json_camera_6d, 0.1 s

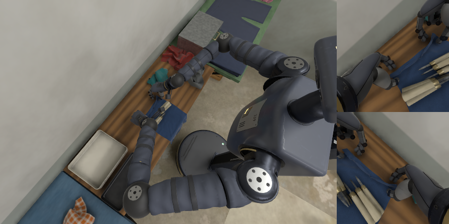R -77 -90 960, -11 49 87, -95 -30 5, 27, tips 16 27 124, 23 68 125, 6 69 125, -10 40 65, -21 39 59. L -153 45 898, 0 30 95, 75 63 -20, 32, tips 15 -24 124, 24 -71 125, 6 -71 125, -10 -40 66, -21 -39 59. Base. Camera 876, 7 -38 -92
{"right": {"position": [-0.077, -0.090, 0.960], "rotation": [-0.288, 0.818, -0.498, -0.952, -0.303, 0.054], "gripper": 0.027, "thumb": [0.016, 0.027, 0.124], "index": [0.023, 0.068, 0.125], "middle": [0.006, 0.069, 0.125], "ring": [-0.010, 0.040, 0.065], "little": [-0.021, 0.039, 0.059]}, "left": {"position": [-0.153, 0.045, 0.898], "rotation": [0.665, -0.713, 0.222, 0.747, 0.633, -0.202], "gripper": 0.032, "thumb": [0.015, -0.024, 0.124], "index": [0.024, -0.071, 0.125], "middle": [0.006, -0.071, 0.125], "ring": [-0.010, -0.040, 0.066], "little": [-0.021, -0.039, 0.059]}, "base": [0.000, 0.000, 0.000]}

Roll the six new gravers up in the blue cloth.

{"right": {"position": [-0.077, -0.091, 0.960], "rotation": [-0.288, 0.818, -0.498, -0.952, -0.303, 0.053], "gripper": 0.022, "thumb": [0.015, 0.028, 0.123], "index": [0.023, 0.068, 0.125], "middle": [0.006, 0.068, 0.125], "ring": [-0.010, 0.040, 0.065], "little": [-0.021, 0.039, 0.059]}, "left": {"position": [-0.155, 0.043, 0.899], "rotation": [0.664, -0.714, 0.222, 0.747, 0.633, -0.202], "gripper": 0.026, "thumb": [0.015, -0.026, 0.124], "index": [0.024, -0.068, 0.125], "middle": [0.006, -0.068, 0.125], "ring": [-0.010, -0.040, 0.066], "little": [-0.022, -0.039, 0.059]}, "base": [0.000, 0.000, 0.000]}
